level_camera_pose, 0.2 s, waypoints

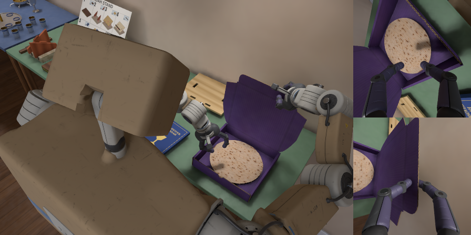R 385 652 755, 0 61 79, 45 -71 55, 5, tips 0 -9 146, 0 13 146. L 183 881 694, 47 88 6, -88 47 -11, 36, tips 0 26 146, 0 -26 146. Base. Camera 1771, 2 72 70, 100 -2 0
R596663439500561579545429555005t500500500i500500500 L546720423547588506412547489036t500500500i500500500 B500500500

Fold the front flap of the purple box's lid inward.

R596663439501561580544428554000t500514492i500477488 L546720424547588506413547488034t500498500i500503500
